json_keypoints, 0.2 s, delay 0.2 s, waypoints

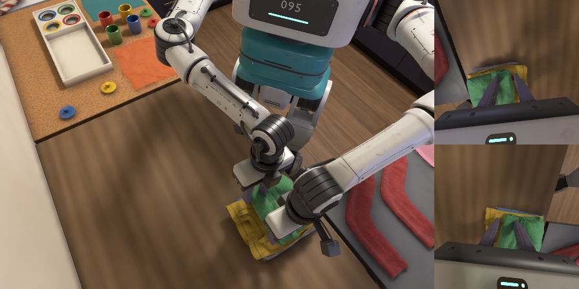R 508 66 100, 7 0 -100, -79 62 -5, 42. L 580 158 101, 5 -4 -100, 79 -61 6, 42. Base. Camera 798 88 808, -47 -21 -86, -39 92 -1
{"right": {"points": [500.1, 66.6, 220.1, 532.2, 47.0, 102.1, 483.7, 85.1, 98.7]}, "left": {"points": [574.0, 162.1, 220.6, 604.2, 138.6, 102.6, 555.2, 176.8, 98.9]}, "base": [0.0, 0.0, 0.000]}

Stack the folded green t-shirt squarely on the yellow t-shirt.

{"right": {"points": [511.8, 59.8, 221.9, 548.2, 37.5, 105.6, 499.3, 74.8, 99.6]}, "left": {"points": [587.8, 153.6, 217.1, 622.2, 127.4, 100.9, 573.0, 165.1, 94.5]}}
